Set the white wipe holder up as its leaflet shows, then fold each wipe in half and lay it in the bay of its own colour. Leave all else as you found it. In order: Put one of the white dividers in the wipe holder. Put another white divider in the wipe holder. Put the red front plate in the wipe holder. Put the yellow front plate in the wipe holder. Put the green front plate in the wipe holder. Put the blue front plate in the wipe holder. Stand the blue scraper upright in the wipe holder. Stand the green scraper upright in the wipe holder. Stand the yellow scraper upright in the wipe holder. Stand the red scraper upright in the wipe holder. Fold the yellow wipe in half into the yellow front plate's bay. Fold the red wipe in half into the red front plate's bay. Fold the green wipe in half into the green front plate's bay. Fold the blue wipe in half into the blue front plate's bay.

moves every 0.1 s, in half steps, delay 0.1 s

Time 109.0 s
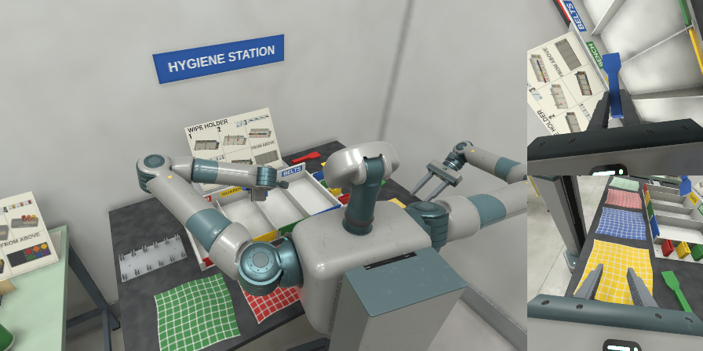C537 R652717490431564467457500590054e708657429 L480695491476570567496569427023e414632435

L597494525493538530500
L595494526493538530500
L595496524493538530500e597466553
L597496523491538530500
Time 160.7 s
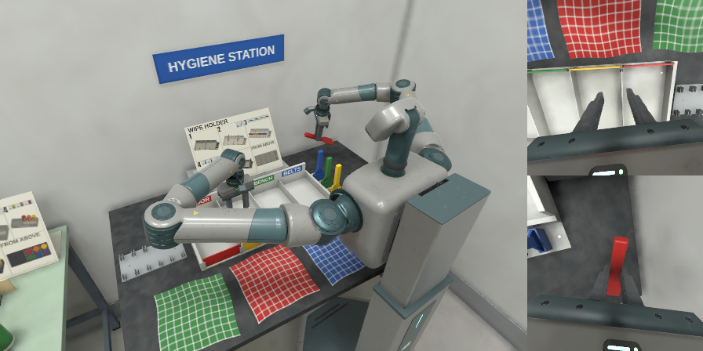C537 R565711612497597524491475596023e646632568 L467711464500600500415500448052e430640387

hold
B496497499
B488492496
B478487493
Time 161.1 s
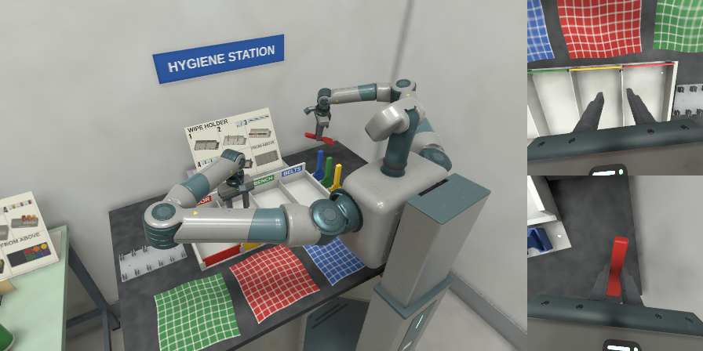C537 R566711612498597524491476597023e647631568 L468711464500600500414500448052e431640387

B469481490
B461476488
B455472485
R504500500500500502500 B450470483
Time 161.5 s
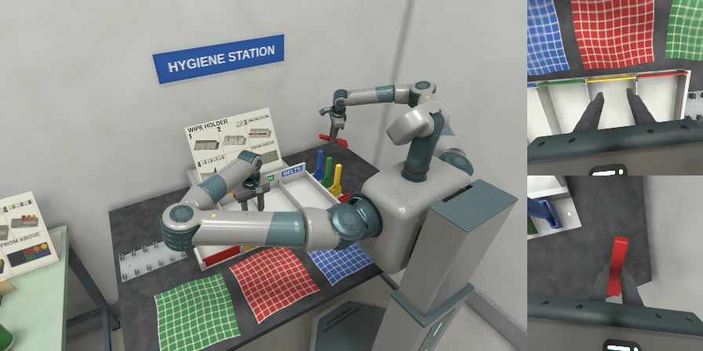C537 R587710605498597525494475597023e665631560 L484711460500600500413500451052e443640385

B446467482
B442465482
B440464481
B440464480
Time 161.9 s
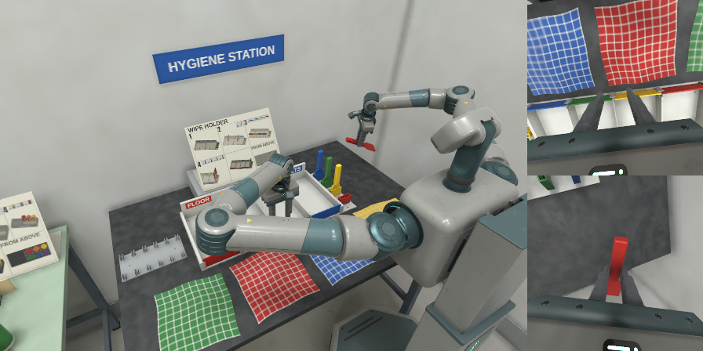C537 R621711593499597525499475597023e695632544 L511711454500600500410500456052e465640381

L502498498 B442465481
B445467482
B450469483
B455473485
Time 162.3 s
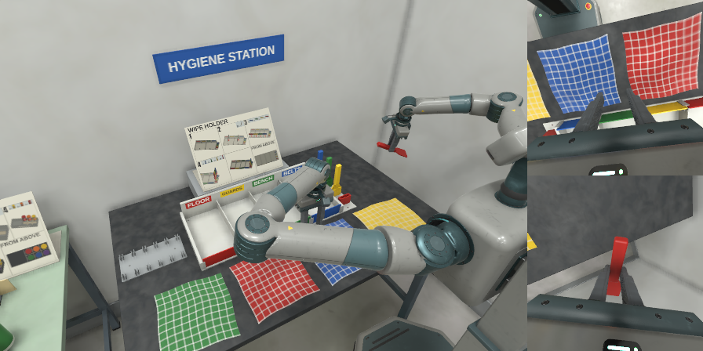C537 R657710578500597525505475597023e728632524 L538711445500600500408500461052e488640375

R498498498 B462477488
B469481490
B478486492
B487492495
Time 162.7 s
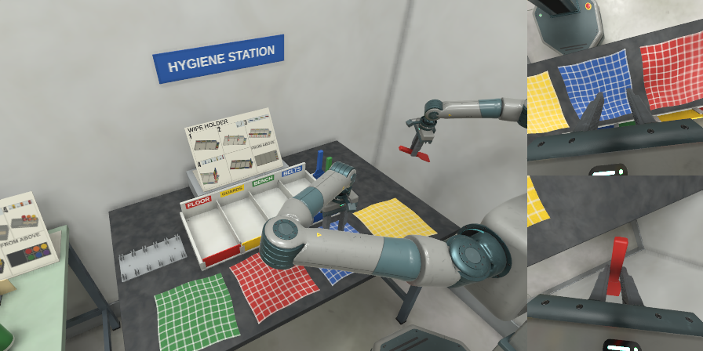C537 R678710567501597525508475597023e749632510 L555710439500600500407500464052e504640370

hold
R496498500500500498500
hold
hold
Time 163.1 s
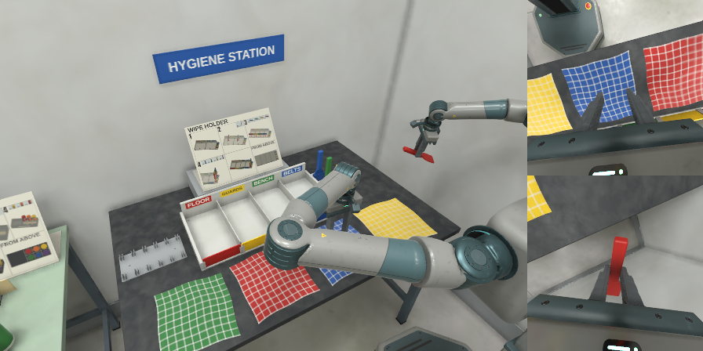C537 R680711566502597525509475597023e753632507 L557711438500600500407500464052e507640369

hold
hold
hold
hold
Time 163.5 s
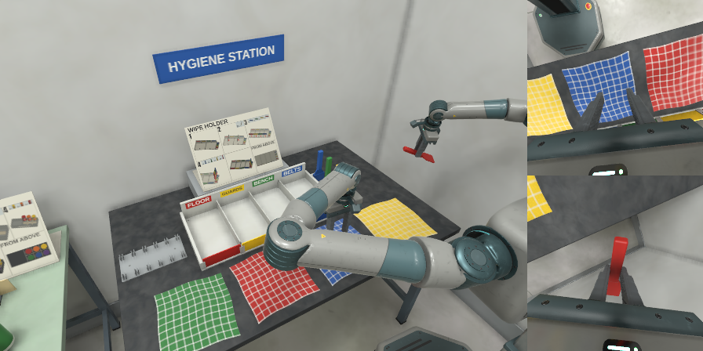C537 R681710566502597525508475596023e753631507 L557711438500600500407500464052e507640369

hold
hold
hold
R500496496
R492496492502502504500
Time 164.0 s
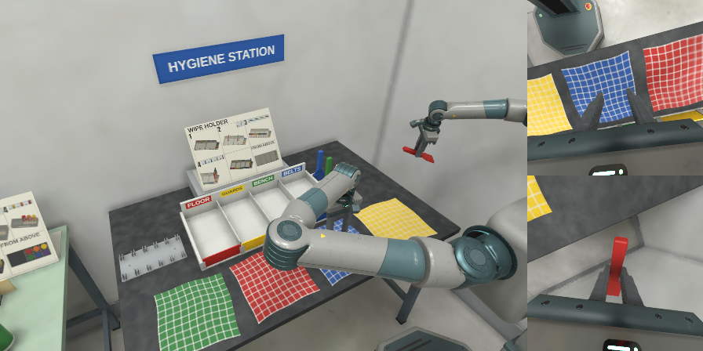C537 R681710566502597525508475597023e753631507 L557711438500600500407500464052e507640369

R473494481504506510500
R453490467508512518500
R429486452511518526500
R412482442513522532500
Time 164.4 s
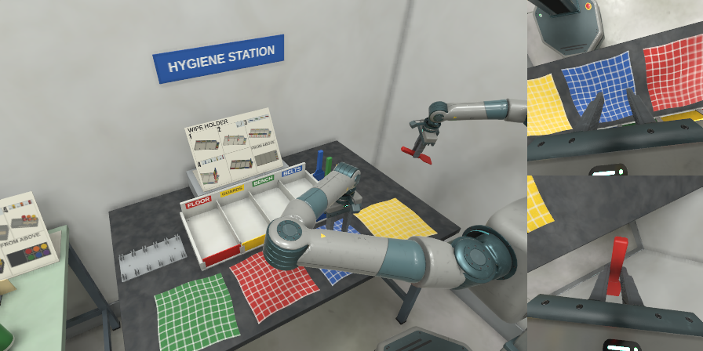C537 R676710563498596528514473595023e753631507 L557711438500600500407500464052e507640369

R404480437513524536500
R400480435515524536500e486494502
R400478435515524538500e478494505
R400478433515524538500
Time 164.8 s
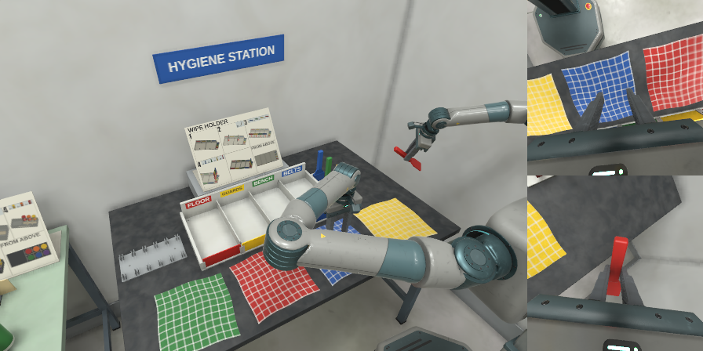C537 R661707553484592536531470590023e753631507 L557711438500600500407500464052e507640369

R400478433515526538500
R402478433515526538500
R400478435515524538500
R400478437515524538500e432514516
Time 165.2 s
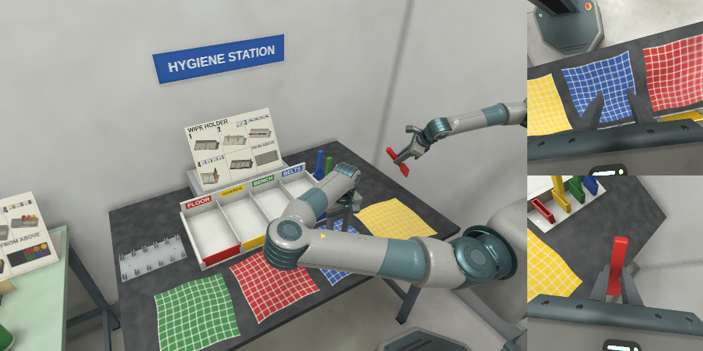C537 R645704543473584547550471582023e748630508 L557711438500600500407500464052e507640369

R396482441515524538500e416516516
R395486447515524536500
R393490453515524536500
R391494457515522534500
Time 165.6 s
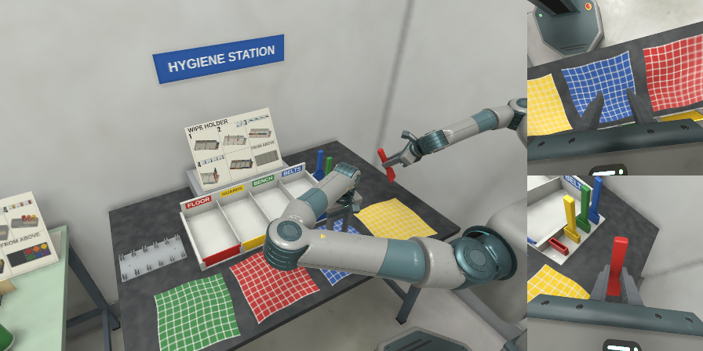C537 R628701534464574558565476572023e736633511 L557711438500600500407500464052e507641369

R391494459515522534500e380544509
R391496459515522534500e370546501
R391496459515522534500e370546495
R391496459515522534500e366550488
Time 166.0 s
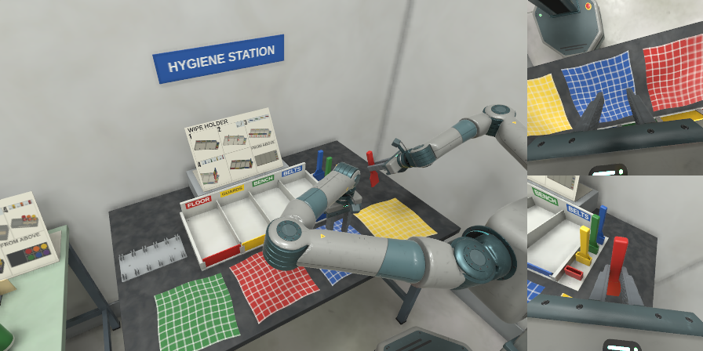C537 R610701528460562568577483561023e717639513 L557711438500600500407500464052e507640369

R393496461515522534500e365552480
R397496461515522534500e369554473
R409500464513520530500e385552471
R427508470511516524500e403548471
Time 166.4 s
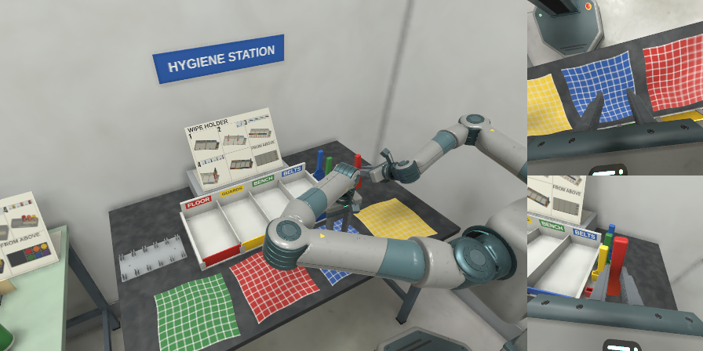C537 R593701522459549577586494550023e696647510 L557711438500600500407500464052e507640369

R453518479506510516500e431540476
R476526489504506510500e460518485
R492530494e474502489
R500528498e484492492
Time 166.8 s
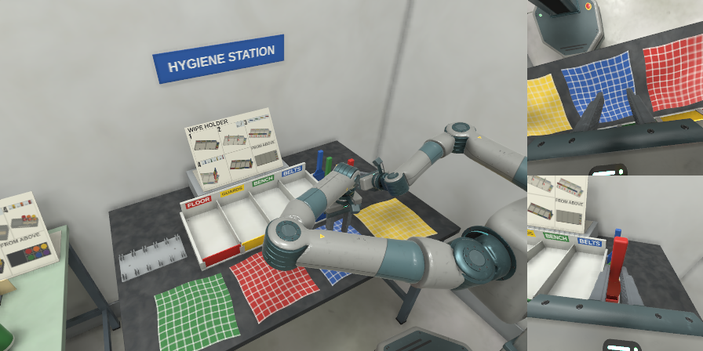C537 R585704518460543581590500544023e683653506 L557711438500600500407500464052e507640369

R502522498
hold
hold
hold
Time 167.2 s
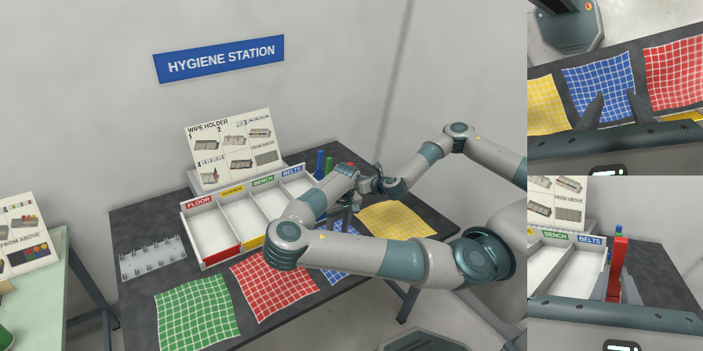C537 R584708518460542581590500544023e681652505 L557711438500600500407500464052e507641369

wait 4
R502500500
hold
R502502502502500500500
R502504502
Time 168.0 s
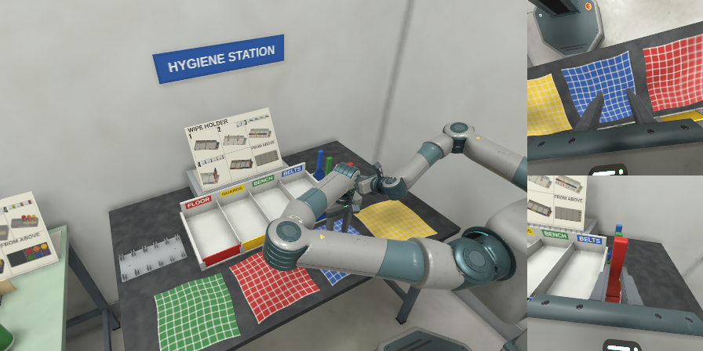C537 R584708519460542581590500544023e681652505 L557711438500600500407500464052e507641369

R502508502
R502512500
R502516500
R504518498
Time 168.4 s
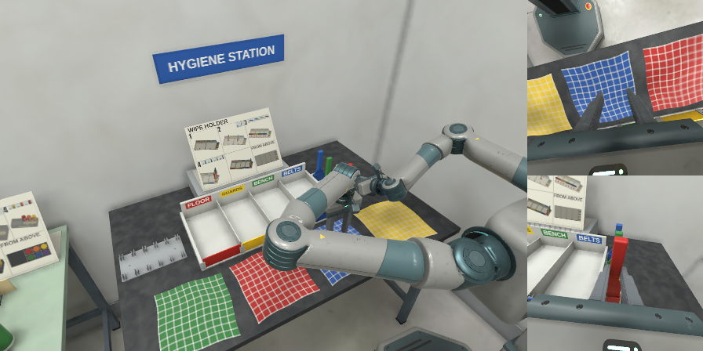C537 R584710519460542581590500544023e681653505 L557711438500600500407500464052e507641369

R504520498
R502524498500500500500
R502528500
R502532500
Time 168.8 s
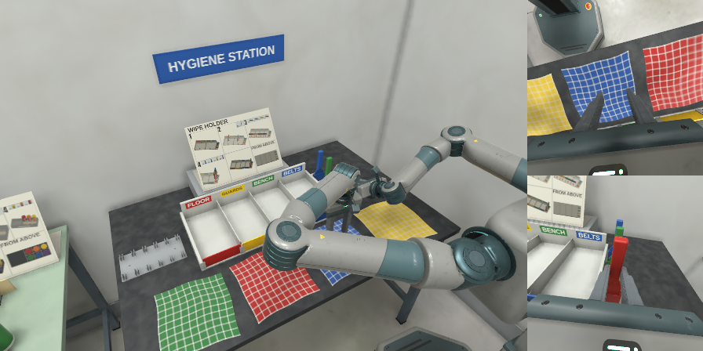C537 R584713519460542582590500544023e680656505 L557711438500600500407500464052e507641369

R502534498
R504532498
R504528498e496514498
R502522498e492502496
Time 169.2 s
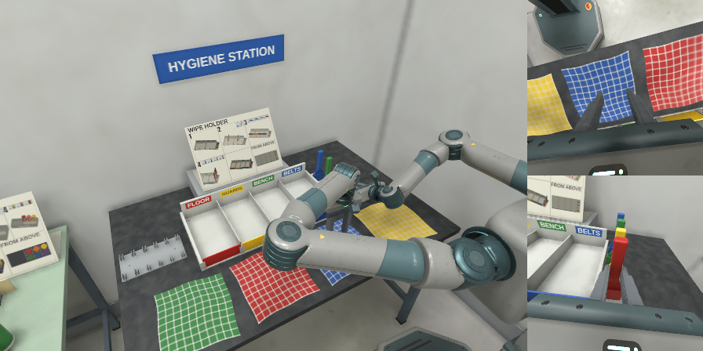C537 R584719519460542581590500544023e680660505 L557711438500600500407500464052e507641369

R502516498e488494494
R502510498e484484492
Re488478496
hold
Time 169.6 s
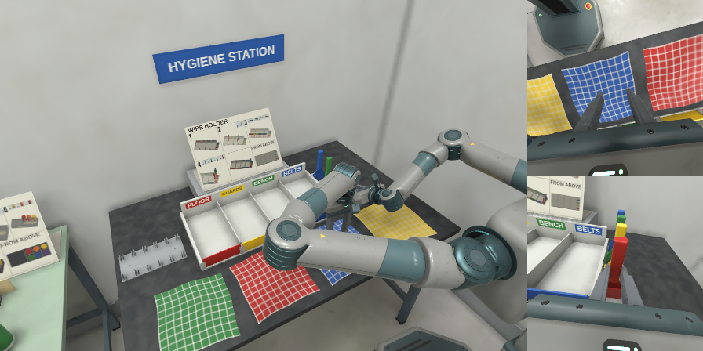C537 R584721519460541582590500544023e678659504 L557711438500600500407500464052e507640369

hold
hold
hold
hold
R502502500498500498525
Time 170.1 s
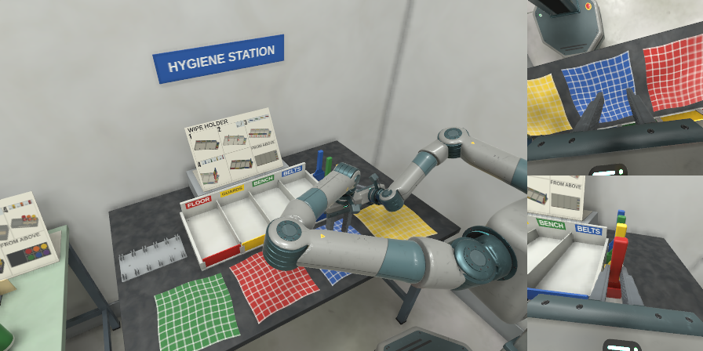C537 R584721519460541582590500544023e677657503 L557711438500600500407500464052e507640369

R502498500
hold
hold
hold
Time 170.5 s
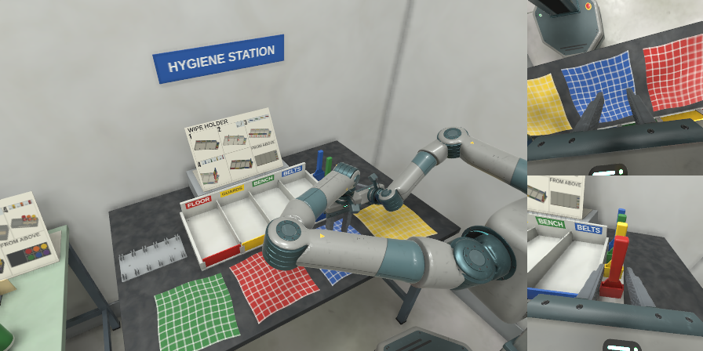C537 R584721519460542582590499544048e677657503 L557711438500600500407500464052e507640369

hold
hold
hold
hold
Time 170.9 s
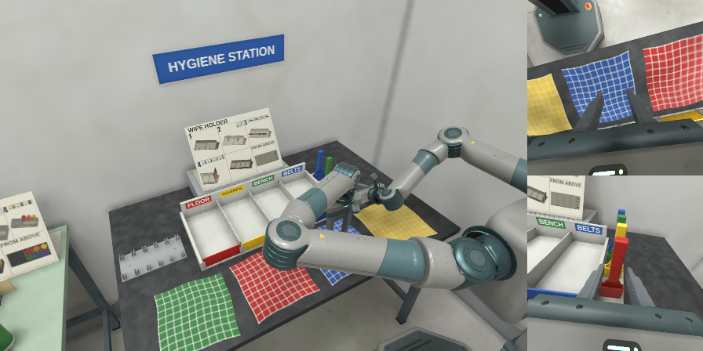C537 R584721519460542581590499544048e677656504 L557711438500600500407500464052e507640369

R504496496
R506494492
R511486480
R519480465
R527474451e500484500
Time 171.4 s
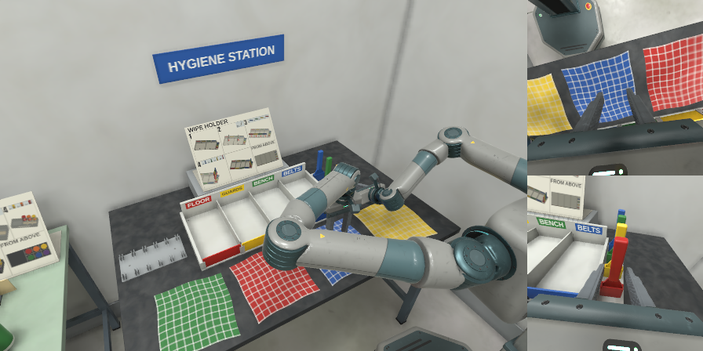C537 R585720518460542581590499544048e677656504 L557711438500600500407500464052e507640369

R533472445496500498500e492466494
R537480453490500496500e498448496
R539490467482502492500e510448502 L506498500
R544506483472502487500 L518502502
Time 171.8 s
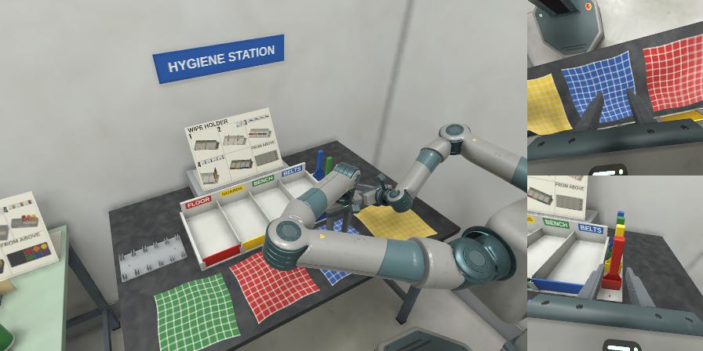C537 R589717511460544581590500544048e677651503 L557711438500600500407500464052e507640369

R548516495464502483500 L536504507
R550520503457502481500 L564508514
R552522505455502479500 L589512520500498500500
R552522503453502479500 L607516521
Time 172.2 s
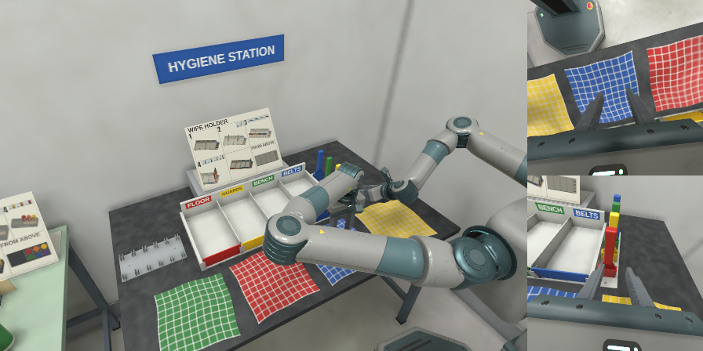C537 R596719509465560572590500543048e684646506 L561712439500600500407500464052e507639374

R552522501453502479500e561488518 L615518523500498500500e531474621
R550520501453502481500e556490517 L619518523e539474629
R550518501455502481500 L621518525500498500497e550476637
R552518501455504481500 L623518525e558480639
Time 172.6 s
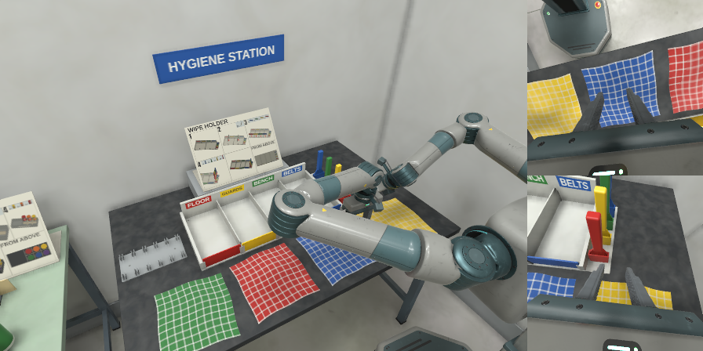C537 R604723510474580555591500542048e694644509 L578715443499600500407499463052e512635393

R552518499455502481500 L623518525e564486636
R552518499453502481500 L623518525500498498500e574492634
R552516499453502481500 L623518525e579496630
R552514499453502479500 L623518525e591500628
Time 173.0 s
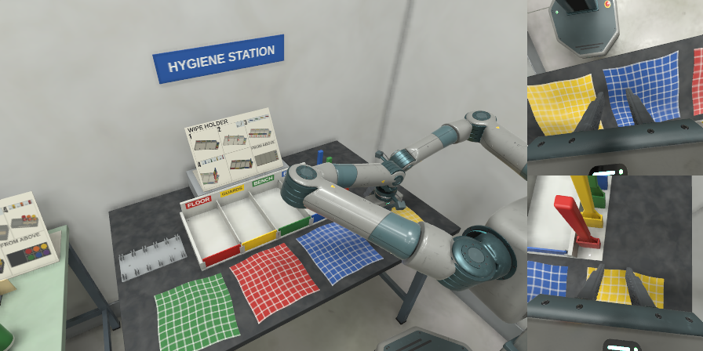C537 R612726510485593534591500541048e702644511 L597718447499600500407499463049e522632415

R550516499455502481500 L623520523e595502622
R544518497462502483500 L621520523
R536524499468502487500 L615520523502498498500
R524532501478502491500 L603524523
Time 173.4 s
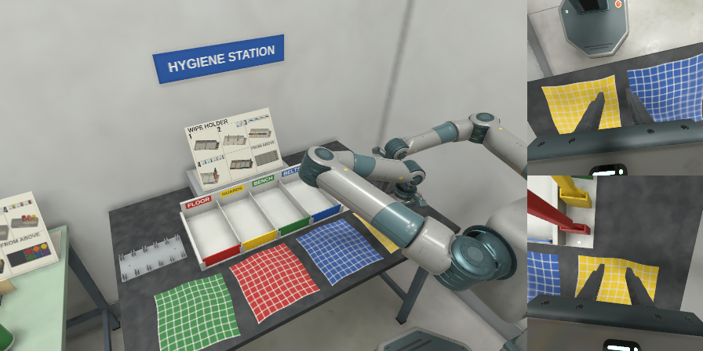C537 R619729510495599510592500540048e706647512 L616721452499600500408499462049e537631436

R512542502 L587528522
R504546502 L567534522
R500542502 L551540523e551530543
R500532502 L541542523
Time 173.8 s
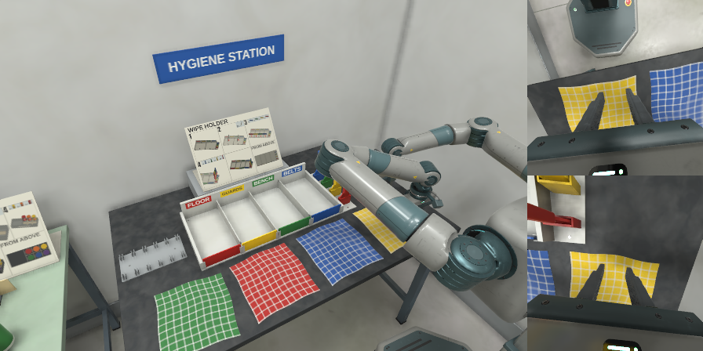C537 R622735511499600500592501539048e706652513 L631725456500600500408500461049e550634448

R500518502 L537544523500500500500
L535542523
L533542521
L531540519
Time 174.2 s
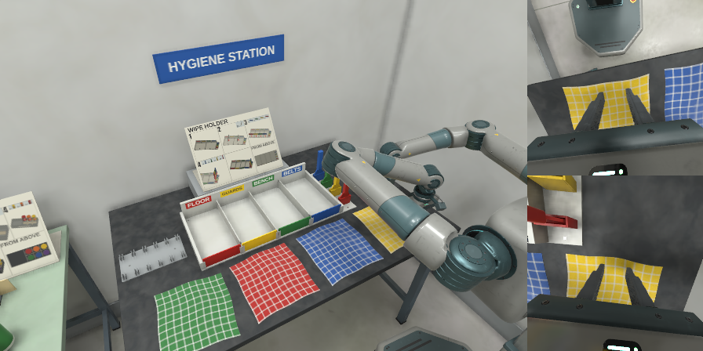C537 R622739511499600500592500539048e706655513 L637732460499600500408499461049e557639454

L529534519
L522524513
L514516508
hold
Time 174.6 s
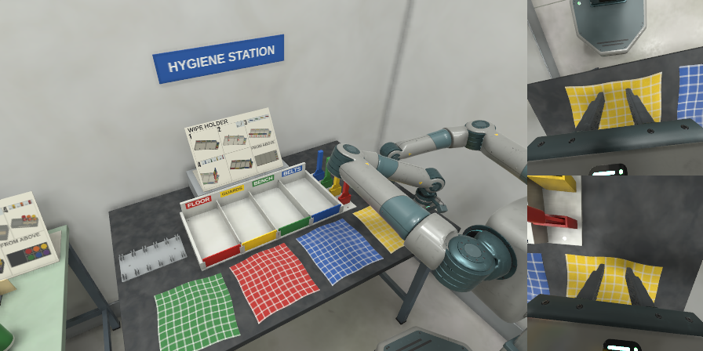C537 R622739511499600500592500539048e706655513 L642738463499600500408499461049e562644458

hold
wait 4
L502498500
hold
hold
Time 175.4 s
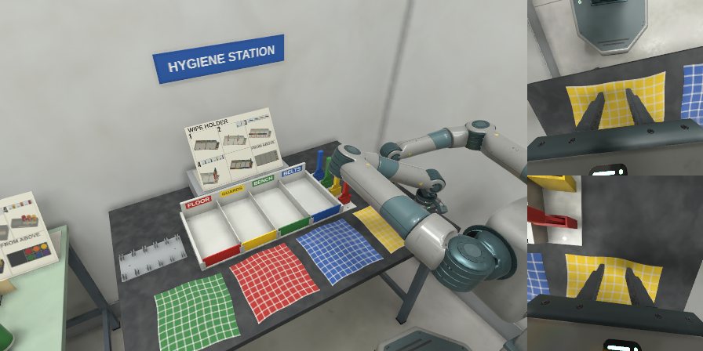C537 R622739511499600500592500539048e706655513 L642740463500600500408500461049e563645458

L502500498
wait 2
R500500498
R500504498 L500502498
R500510498 L500508498
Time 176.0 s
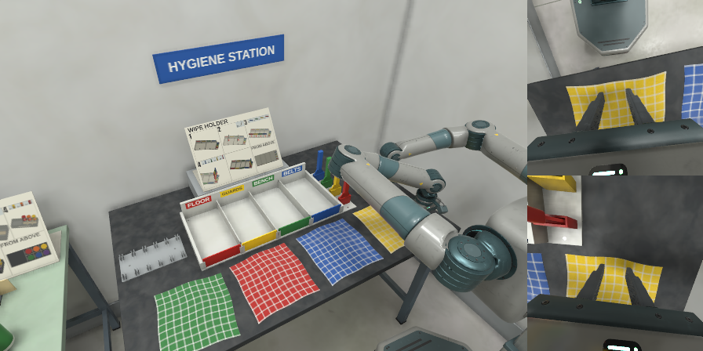C537 R622739511499600500592500539048e706655513 L643740464500600500408500461049e563645458

R500518498500500498500 L500516498
R500526498 L500526498
R500532496 L500532498
R500530498 L498532498
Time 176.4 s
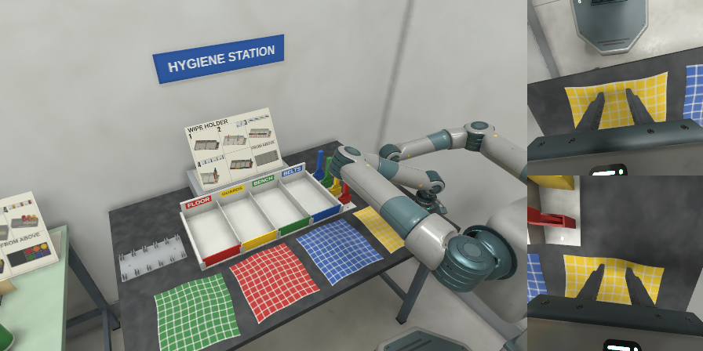C537 R622742511500600500592500539048e705657513 L643742464500600500408500461049e563647459

R500526498500498500500 L500526498
R500520498 L500520498
R500516498 L500514496
R500508498500500500500
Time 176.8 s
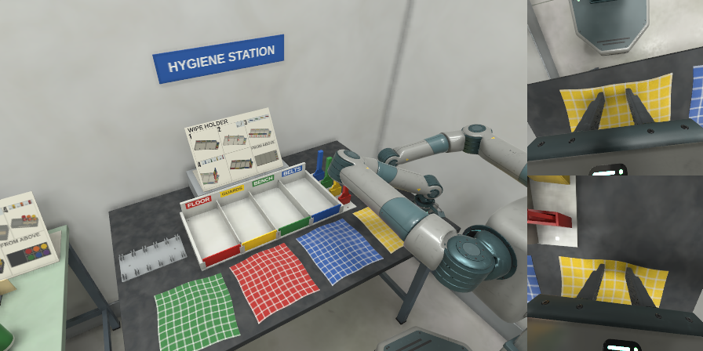C537 R622747511500600500592500539048e705660513 L642747464500600500408500461049e563651459

R502508498 L500508498500500498497
hold
hold
hold
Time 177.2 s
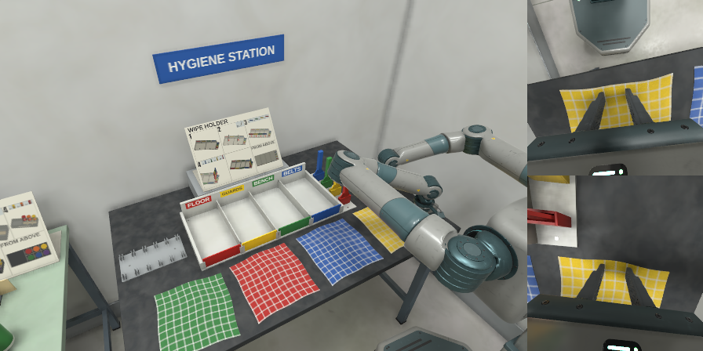C537 R622747511500600500592500539048e705660513 L642747464500600500408500461046e563651459

hold
hold
R500506498500500498495 L500506498500500500497
R500504498500500498490 L500504498500500500490
hold
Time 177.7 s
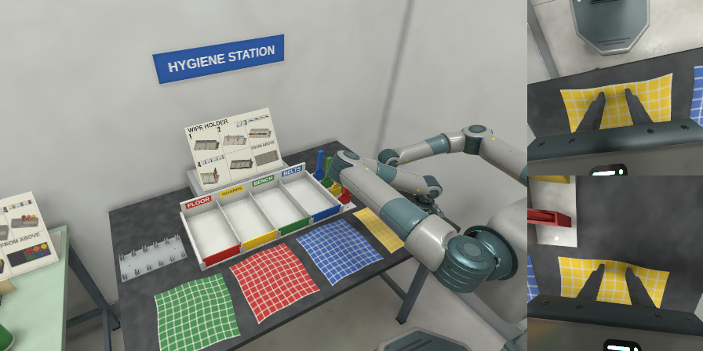C537 R622747511500600500592500539045e705660513 L642747464500600500408500461044e563651459

R502504498500500500497
hold
R504504498500500500496 L500504498502500500494
hold
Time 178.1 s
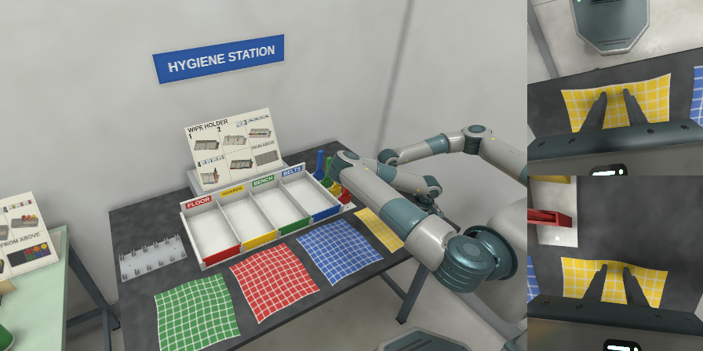C537 R622747511500600500592500539036e705660513 L642747464500600500408500461037e563651459

R504504498500500498497
hold
R502504498500500498496 L500504498500500500494
hold
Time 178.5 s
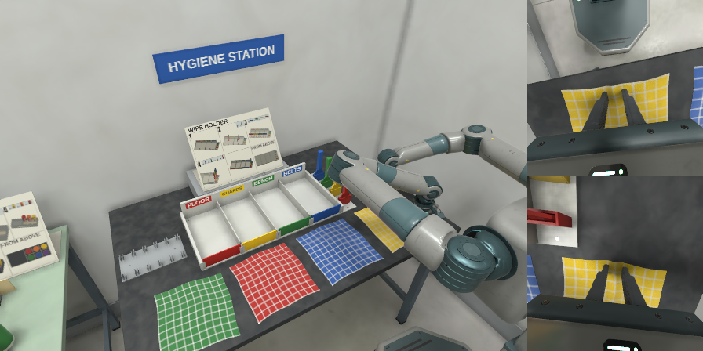C537 R622747511500600500592500539030e705660513 L642747464500600500408500461031e563651459

R502504498500500500497 L500504498500500500497
hold
R504504500500500500496 L500504498500500500496
hold
